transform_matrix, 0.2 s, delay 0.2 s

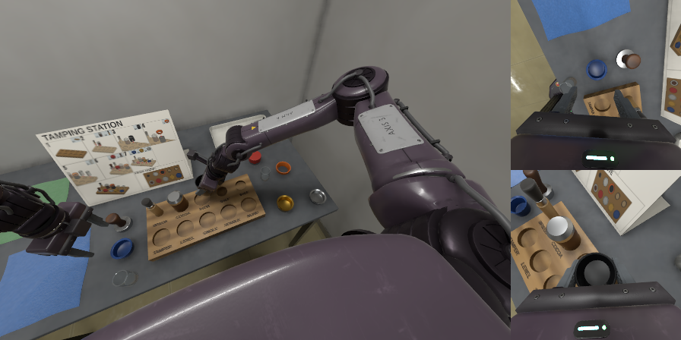R 505 46 97, 28 49 -82, 87 -49 0, 60. L 394 347 162, 0 0 -100, 94 -35 0, 70. Base. Camera 124 -24 657, 54 -21 -81, -36 -93 0
right matrix: 0.402 0.873 0.276 0.505 0.719 -0.488 0.495 0.046 0.567 0.000 -0.824 0.097; gripper: 0.060
left matrix: 0.346 0.938 -0.001 0.394 0.938 -0.346 0.000 0.347 -0.001 -0.001 -1.000 0.162; gripper: 0.070
base: 0.000 0.000 0.000

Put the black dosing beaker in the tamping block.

right matrix: 0.373 0.891 0.257 0.493 0.732 -0.453 0.509 0.076 0.570 -0.001 -0.822 0.076; gripper: 0.056
left matrix: 0.346 0.938 0.000 0.394 0.938 -0.346 0.000 0.347 0.000 0.000 -1.000 0.162
